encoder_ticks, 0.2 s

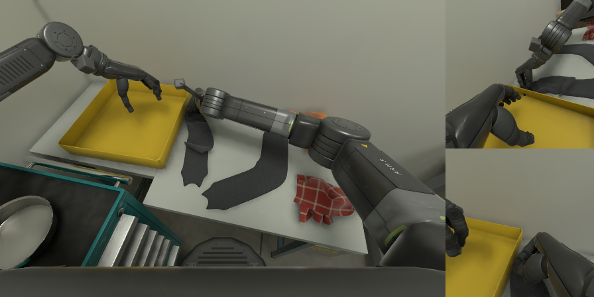R joints 66 8 -81 76 26 -51 102, 582 128 33, 13 57 -81, 99 -17 4, 0, tips 13 38 125, 17 50 125, 5 49 126, -13 47 122, -27 49 110. L joints 83 55 -80 84 109 -63 -25, 518 245 127, -15 -11 -98, -63 78 1, 77, tips 15 -2 125, 21 -93 126, 4 -96 125, -12 -97 122, -27 -93 108. Torso joints 332. Base. Head 0 55. Camera 73 2 531, 56 0 -83, 0 -100 0
2794,2139,1128,2911,2338,1463,3209,0,13,38,125,17,50,125,5,49,126,-13,47,122,-27,49,110,2989,2677,1136,3007,3291,1333,1767,77,15,-2,125,21,-93,126,4,-96,125,-12,-97,122,-27,-93,108,332,0,0,2048,2048,2674

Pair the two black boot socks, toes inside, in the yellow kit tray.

2794,2139,1128,2911,2338,1463,3209,1,17,61,116,19,36,120,4,44,123,-13,47,122,-27,50,110,2989,2693,1140,3055,3284,1297,1697,63,15,-11,124,21,-86,125,4,-84,125,-12,-86,122,-28,-81,109,332,0,0,2048,2048,2674
